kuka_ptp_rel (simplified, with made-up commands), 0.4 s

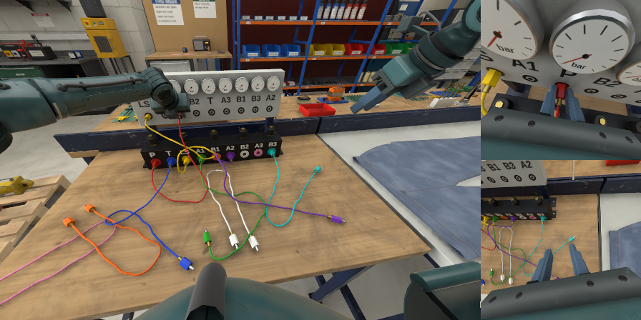R joints 116 77 -82 107 96 -89 16, 460 -372 300, 51 13 -85, 25 -97 1, 32. L joints 106 20 -109 65 73 -52 55, 726 130 196, 72 -2 -69, -1 -100 1, 18. Torso joints 331. Base. Camera 115 -13 449, 77 -11 -63, -15 -99 0

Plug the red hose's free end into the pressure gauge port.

R: PTP_REL {A1 -0.12, A2 -0.13, A3 -0.09, A4 -0.22, A5 -0.05, A6 0.10, A7 -0.09}
L: PTP_REL {A1 -0.14, A2 -0.17, A3 0.02, A4 -0.31, A5 0.14, A6 0.02, A7 -0.21}
L: GRIP(30.4)
SET_base({forward -0.4, left 0.0, turn_left 0.03})
